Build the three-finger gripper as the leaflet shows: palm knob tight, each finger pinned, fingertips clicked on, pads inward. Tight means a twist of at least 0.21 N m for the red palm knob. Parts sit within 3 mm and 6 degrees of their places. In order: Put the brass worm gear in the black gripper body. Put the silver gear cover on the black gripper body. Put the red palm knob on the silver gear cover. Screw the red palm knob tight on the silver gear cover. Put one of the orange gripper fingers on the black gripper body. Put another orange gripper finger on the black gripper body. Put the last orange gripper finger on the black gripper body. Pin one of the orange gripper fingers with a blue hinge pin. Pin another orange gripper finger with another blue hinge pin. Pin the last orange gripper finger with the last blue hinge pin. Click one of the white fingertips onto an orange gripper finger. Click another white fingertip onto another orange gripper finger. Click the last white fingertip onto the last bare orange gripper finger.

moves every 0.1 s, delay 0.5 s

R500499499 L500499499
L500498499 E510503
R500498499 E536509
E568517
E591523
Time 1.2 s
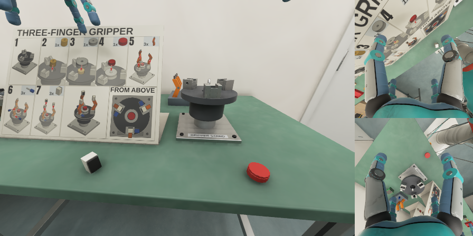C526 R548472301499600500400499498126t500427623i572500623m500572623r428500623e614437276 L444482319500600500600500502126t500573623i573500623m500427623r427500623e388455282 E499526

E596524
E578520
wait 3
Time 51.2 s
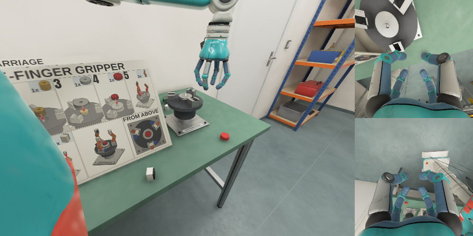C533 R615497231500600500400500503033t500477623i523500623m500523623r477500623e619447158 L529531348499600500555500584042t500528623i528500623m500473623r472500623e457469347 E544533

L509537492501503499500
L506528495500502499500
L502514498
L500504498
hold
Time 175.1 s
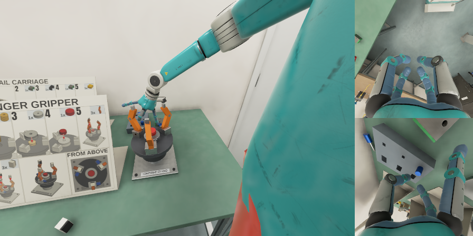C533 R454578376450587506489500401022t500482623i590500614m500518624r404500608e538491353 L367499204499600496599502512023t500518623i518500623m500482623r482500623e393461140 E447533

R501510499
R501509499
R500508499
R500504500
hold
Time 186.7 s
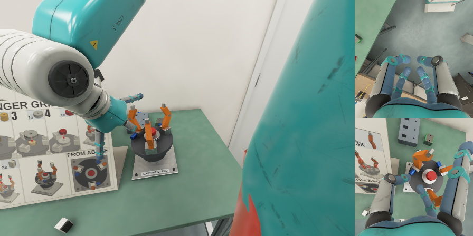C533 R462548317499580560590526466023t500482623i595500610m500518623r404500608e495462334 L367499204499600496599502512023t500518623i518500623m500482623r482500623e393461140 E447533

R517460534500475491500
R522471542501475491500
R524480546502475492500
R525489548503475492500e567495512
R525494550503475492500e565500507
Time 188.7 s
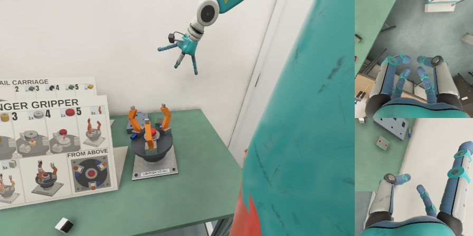C533 R500521400453579540520465591023t500482623i595500610m500518623r404500608e581445346 L367499204499600496599502512023t500518623i518500623m500482623r482500623e393461140 E447533

hold
hold
R501499500
hold
R500498499e503505500
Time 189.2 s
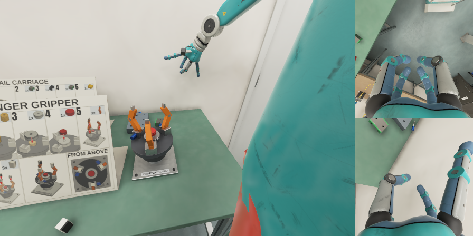C533 R504528410448576538501456590023t500482623i595500610m500518623r404500608e578449348 L367499204499600496599502512023t500518623i518500623m500482623r482500623e393461140 E447533

Re507508499
hold
Re505508500
hold
Re506508499
hold
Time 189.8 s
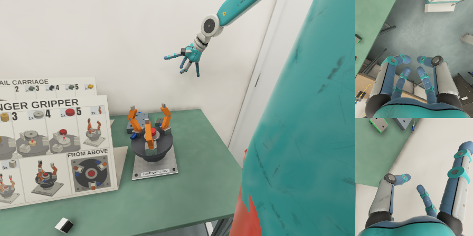C533 R504528410448576538501456590023t500482623i595500610m500518623r404500608e579449348 L367499204499600496599502512023t500518623i518500623m500482623r482500623e393461140 E447533

Re505510500
hold
R501499500e504509500
Re504509500
Re505509499
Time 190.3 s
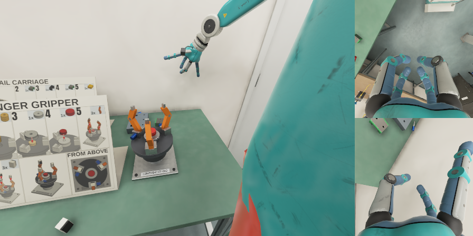C533 R504528410448576538501456590023t500482623i595500610m500518623r404500608e581453348 L367499204499600496599502512023t500518623i518500623m500482623r482500623e393461140 E447533

Re505510499
R500498499
Re504508499
R499497500501499500500e505513499
Re505514499
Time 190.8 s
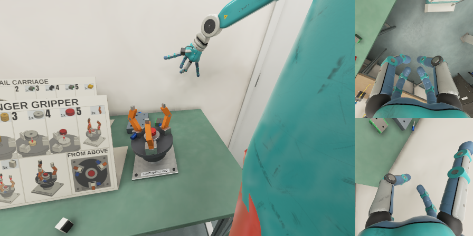C533 R504528410448576538502456590023t500482623i595500610m500518623r404500608e584458348 L367499204499600496599502512023t500518623i518500623m500482623r482500623e393461140 E447533

Re506514498
R500498499e506516498
Re504518499
Re504520498 Le500501500
R500499499e503525498
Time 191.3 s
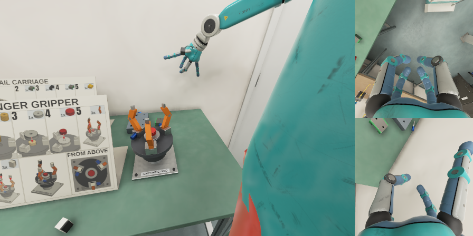C533 R504528410448576538501456590023t500482623i595500610m500518623r404500608e586463348 L367499204499600496599502512023t500518623i518500623m500482623r482500623e393461140 E447533

Re503526497
Re501521498
hold
hold
R498498499 L500498498
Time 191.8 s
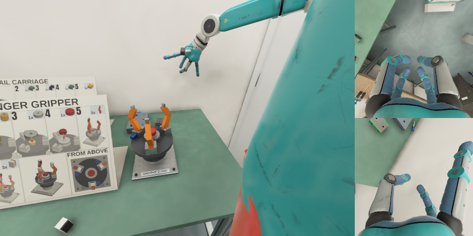C533 R504528410448576538501456590023t500482623i595500610m500518623r404500608e589472347 L367499204499600496599502512023t500518623i518500623m500482623r482500623e393461140 E447533

R499498499 B500499504
B499499516
B497499533
R499497498 L501498497 B496499548
B496501556
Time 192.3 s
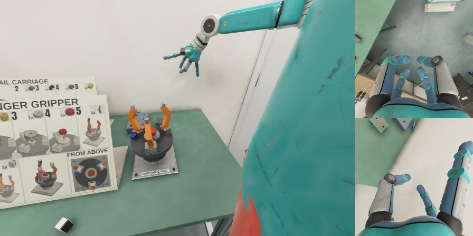C533 R504528410448576538501456590023t500482623i595500610m500518623r404500608e590480346 L367499204499600496599502512023t500518623i518500623m500482623r482500623e393461140 E447533

R498499500 B495503564
L499499500500499500500 B495504570
B496505569
L501498499 B497508563
R500499500 B497509554
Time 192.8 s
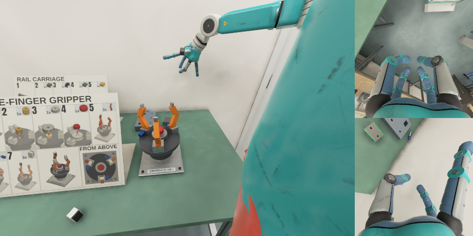C533 R503528410448576538501456590023t500482623i595500610m500518623r404500608e589480346 L367499203499600496599502512023t500518623i518500623m500482623r482500623e393461140 E447533

B498511542
L501499501 B498512527
R502498500
R504498500 L501498502500501500500
hold
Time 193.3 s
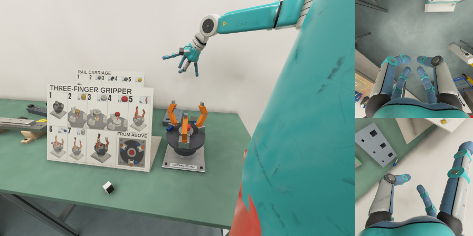C533 R503528410448576538501456590023t500482623i595500610m500518623r404500608e589481346 L367499203498600496599502513023t500518623i518500623m500482623r482500623e393461140 E447533

hold
R500499499
hold
L500499500
hold
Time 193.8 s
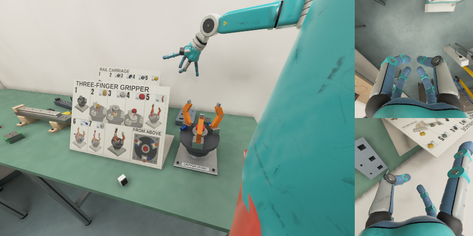C533 R503528410448576538501456590023t500482623i595500610m500518623r404500608e590480346 L367499204499600496599502513023t500518623i518500623m500482623r482500623e394461139 E447533

hold
hold
R500500500 L500500500 B500500500
R501503500e500502500 L501503500e500506500
R500510500e500505501 L500509500e500514500
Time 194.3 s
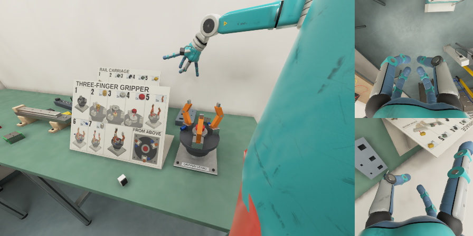C533 R503528410448576538501456590023t500482623i595500610m500518623r404500608e589480346 L367499204499600496599502512023t500518623i518500623m500482623r482500623e394461140 E447533

R501515499e499512501 L502515498e500521500
R501518498e499518501 L502519497e500524499
R500523499e499520501 L501524499e500526499
R499528500e499522501 L500527500e500528499
R500525501e499522501 L500525500e500526500
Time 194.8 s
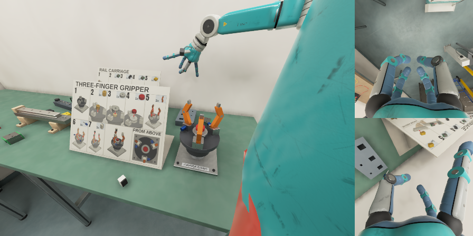C533 R503528410448576538501456590023t500482623i595500610m500518623r404500608e589480346 L367499204499600496599502512023t500518623i518500623m500482623r482500623e394462140 E447533

R501521500e500521500 L501521499e500524500
R501520499e500520500 L501521499e500524500
R500520499e500520500 L501521499e500524500
R500521500e500521500 L500521500e500524500
R501521500e500521500 L500521500e499524501
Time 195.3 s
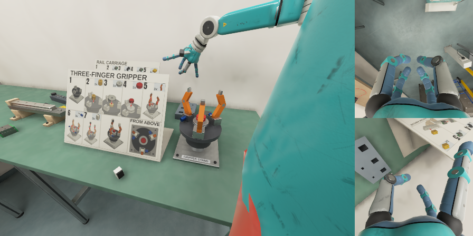C533 R503529409448576538501456590023t500482623i595500610m500518623r404500608e589478346 L367500203498600496599502512023t500518623i518500623m500482623r482500623e393463140 E447533

R501517499e500517500 L501516500e500520500
R501517499e500516500 L501517499e500520500
R501517499e500516500 L501517499e500520500
R501516500e500516500 L501517500e500520500
R501516500e500516500 L501516500e500521500
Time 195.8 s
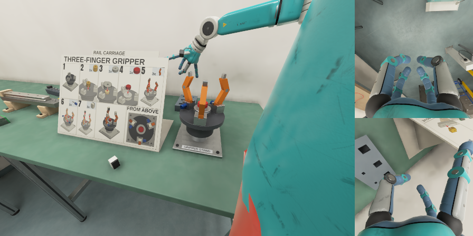C533 R503529410448576538501456590023t500482623i595500610m500518623r404500608e589478347 L367501203499600496599502512023t500518623i518500623m500482623r482500623e393465140 E447533

R501514499e500514500 L500514500e500519501
R502508499e501509500 L500509500e499516502
R501502500
hold
hold
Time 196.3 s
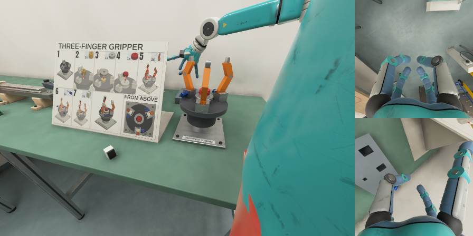C533 R503530410448576538501456590023t500482623i595500610m500518623r404500608e589476347 L367501203499600496599502512023t500518623i518500623m500482623r482500623e393465140 E447533

R501500499
hold
R499500501
R492503510
R484508520
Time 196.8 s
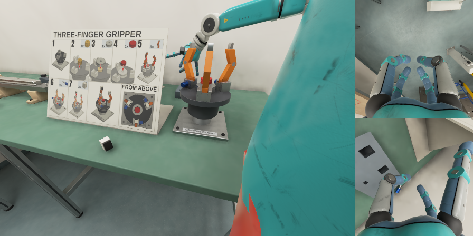C533 R503527410448576538501456590023t500482623i595500610m500518623r404500608e589473347 L367498204498600496599502512023t500518623i518500623m500482623r482500623e393464140 E447533

R477513527
R475515529
R480514524
R487513517
R492514513
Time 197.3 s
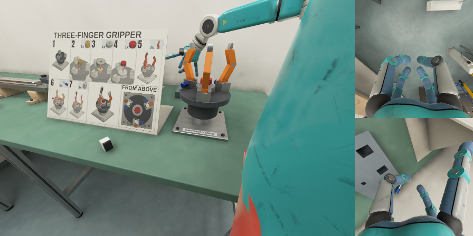C533 R503528410448576538501456590023t500482623i595500610m500518623r404500608e587476348 L367499204498600496599502512023t500518623i518500623m500482623r482500623e393464141 E447533

R494514510
R497509506
hold
hold
hold
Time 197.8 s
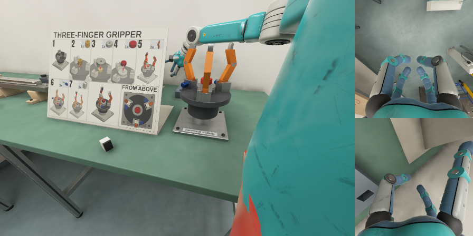C533 R491537424448576538501456590023t500482623i595500610m500518623r404500608e570489352 L367499204498600496599502512023t500518623i518500623m500482623r482500623e393464140 E447533

R501502500
R501506501501500500500
R501507501
R501506500
R502504499
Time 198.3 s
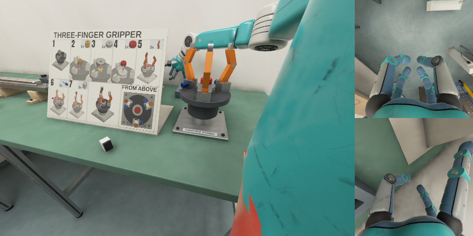C533 R489541427448576538501456590023t500482623i595500610m500518623r404500608e565492352 L367499204498600496599502512023t500518623i518500623m500482623r482500623e393464140 E447533

R503503499
R504500499
R505499498
R504498497
R503498496
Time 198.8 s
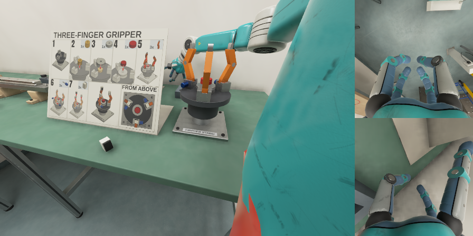C533 R489545428448576539501455589023t500482623i595500610m500518623r404500608e564494352 L367499204499600496599502512023t500518623i518500623m500482623r482500623e393464140 E447533

R502498496
R502498496
R501498495
R501498495
R501498495
